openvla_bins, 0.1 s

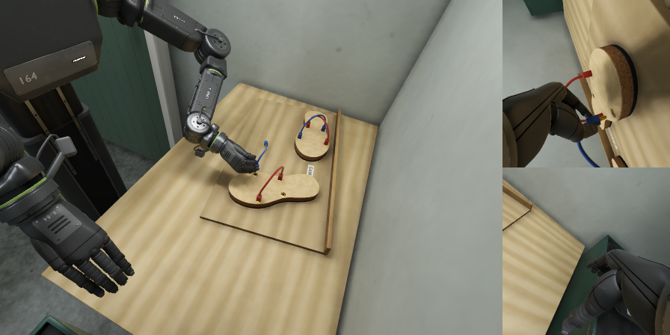R -226 135 386, -7 67 74, 85 43 -30, 81, tips 13 -10 103, 18 89 104, 3 90 105, -11 90 102, -24 88 86. L 11 -5 763, 75 15 64, -37 -70 61, 3, tips 12 -27 105, 13 -49 106, 6 -37 56, -8 -35 50, -18 -34 45. Base. Camera 638, 7 -67 -74

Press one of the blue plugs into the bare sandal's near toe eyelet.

128 128 128 128 128 128 255 128 128 128 128 128 128 128 128 128 128 128 128 128 128 128 128 129 129 128 128 128 0 128 128 128 128 128 128 128 128 128 128 128 128 128 128 128 128 128 128
